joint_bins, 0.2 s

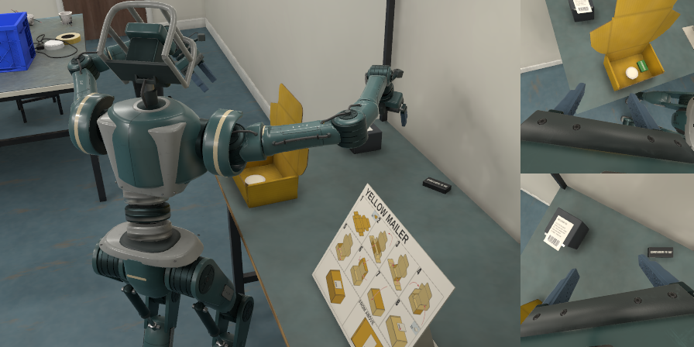R joints 126 75 -121 79 -86 67 12, 532 -548 225, 48 -5 -87, -16 -99 -4, 107. L joints 103 40 -81 96 -63 71 -25, 476 54 303, 8 -61 -79, -99 -12 0, 77. Torso joints 370. Base. Camera -1276 -859 1090, 79 34 -51, 36 -93 -4

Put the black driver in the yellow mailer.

114 131 125 112 128 107 120 248 128 128 128 128 128 128 128 178 128 128 128 128
